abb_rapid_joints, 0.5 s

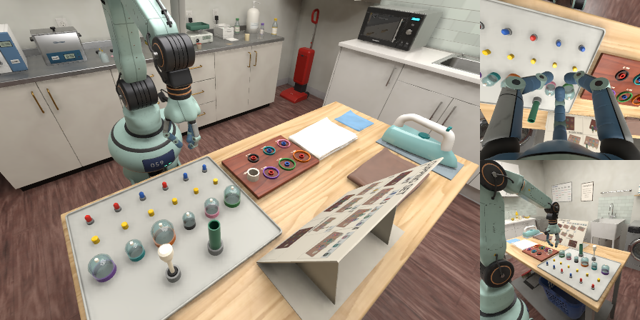R joints -2 -6 115 0 61 -69, 347 15 183, 0 0 -100, 31 95 0, 20, tips 0 -21 146, 14 8 145, -14 8 145. Torso joints 204. Base. Camera 872 -198 588, -60 47 -65, 60 80 4
MoveAbsJ [-2.4,-6.3,115.0,-0.2,61.0,-69.5], vmax, fine, tool0;
g_MoveTo 19.9;
Set_thumb [0.0,-20.8,145.6];
Set_index [14.4,8.1,145.1];
Set_middle [-14.4,8.1,145.1];
Set_torso [204.4];
Set_base [0.0,0.0,0.0];

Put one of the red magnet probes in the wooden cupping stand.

MoveAbsJ [5.4,-5.4,121.2,1.9,54.0,-74.3], vmax, fine, tool0;
g_MoveTo 27.2;
Set_thumb [0.0,-21.8,146.3];
Set_index [18.8,11.0,146.9];
Set_middle [-18.8,11.0,146.9];
